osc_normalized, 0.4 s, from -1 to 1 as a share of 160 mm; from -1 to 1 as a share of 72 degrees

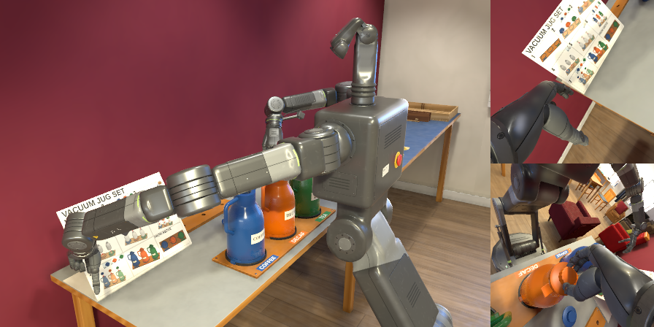R 364 -165 289, 0 0 -100, -50 87 0, 29, tips 15 25 124, 24 69 126, 6 68 125, -10 40 64, -21 39 57. L 485 572 164, 0 0 -100, -86 51 0, 92, tips 15 6 125, 23 -101 125, 6 -100 125, -10 -41 66, -21 -39 59. Base. Camera -410 1107 811, 56 -76 -33, -81 -58 -2

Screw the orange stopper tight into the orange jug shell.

[-0.001, -0.003, -0.010, -0.006, -0.003, -0.355, 0.73, 0.010, 0.060, -0.038, -0.006, -0.029, -0.017, 0.001, -0.027, -0.020, 0.000, 0.000, -0.025, 0.002, 0.004, -0.015, 0.000, 0.000, 0.000, 0.000, 0.000, 0.000, -0.92, 0.000, 0.000, 0.000, 0.000, 0.000, 0.000, 0.000, 0.000, 0.000, 0.000, 0.000, 0.000, 0.000, 0.000, 0.000, 0.000, 0.000, 0.000]
